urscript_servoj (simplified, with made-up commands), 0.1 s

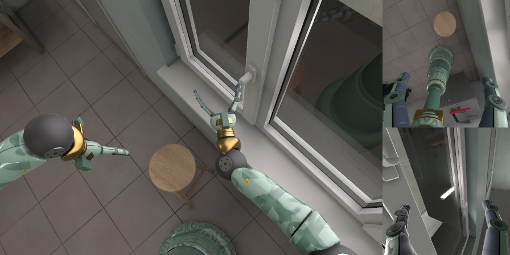R joints 22 75 -40 112 -38 -41 27, 469 -344 1260, 99 -12 6, 12 99 10, 83, tips 0 -50 96, 0 49 97. L joints 103 6 -87 82 -79 96 -13, 375 -69 1293, 0 0 -100, 0 -100 0, 83, tips 0 50 96, 0 -49 97. Torso joints 612. Camera 198 -301 1801, 35 7 -93, -25 -96 -16
right: servoj([0.3908, 1.3147, -0.7037, 1.9522, -0.6706, -0.7173, 0.4695])
right: rq_move(0)
right: set_thumb([0.000, -0.050, 0.096])
right: set_index([0.000, 0.049, 0.097])
left: servoj([1.7912, 0.1041, -1.5218, 1.4270, -1.3733, 1.6687, -0.2327])
left: rq_move(0)
left: set_thumb([0.000, 0.050, 0.096])
left: set_index([0.000, -0.049, 0.097])
set_torso([0.612])

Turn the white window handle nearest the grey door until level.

right: servoj([0.4203, 1.1594, -0.7451, 1.9497, -0.6604, -0.9858, 0.3174])
left: servoj([1.7907, 0.1034, -1.5223, 1.4274, -1.3736, 1.6681, -0.2318])
